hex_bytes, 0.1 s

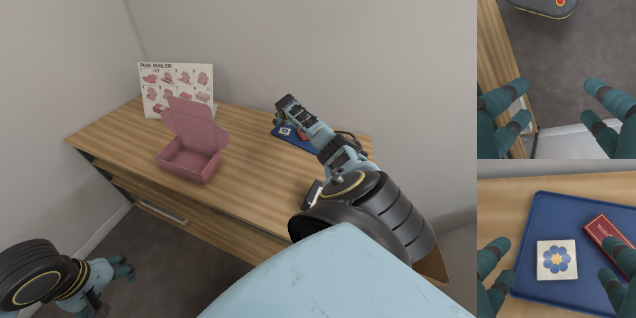R 251 526 722, 28 79 54, 89 0 -46, 87, tips 19 -51 131, 19 51 131, -19 52 131, -19 -52 131. L -304 512 39, 0 100 -1, -58 0 -82, 51, tips 19 34 131, 19 -33 131, -19 -34 131, -19 34 131. Base. Head -41 48. Camera 1396, 0 74 67, 100 0 0

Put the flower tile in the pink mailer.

7C37FA87C8008008003A48008008008008008008008008008008008008008008008008008008A4800800800800800800800800800800800800800800800800800
